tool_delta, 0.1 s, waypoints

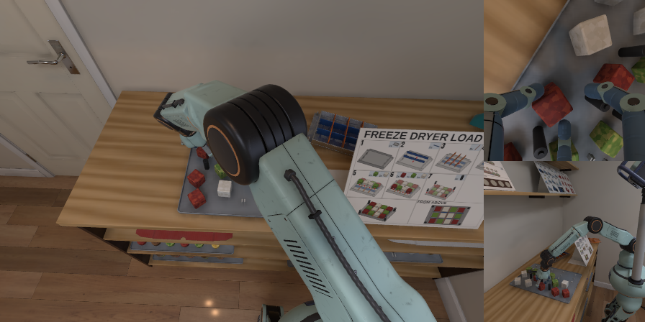R -129 643 508, 16 93 34, 98 -18 2, 57, tips 0 -37 147, 31 18 147, -32 18 147. Base. Camera 698, 0 83 56, 100 0 0

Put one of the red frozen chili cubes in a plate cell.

R500500500499500500490t500505500i496498500m504497500 B500500500
